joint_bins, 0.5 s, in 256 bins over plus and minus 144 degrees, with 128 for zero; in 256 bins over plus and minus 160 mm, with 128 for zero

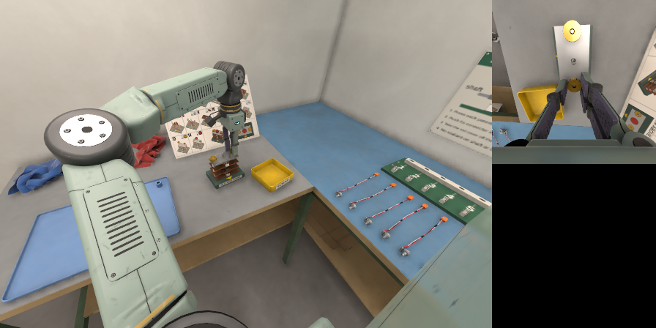R joints -12 114 93 80 66 91 -157, 723 -285 923, 0 0 -100, 100 -1 0, 22. Torso joints 580. Base. Camera 229 -44 1319, 65 -39 -65, -52 -86 0

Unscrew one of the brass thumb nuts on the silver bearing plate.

128 125 124 128 132 131 171 69 128 128 128 128
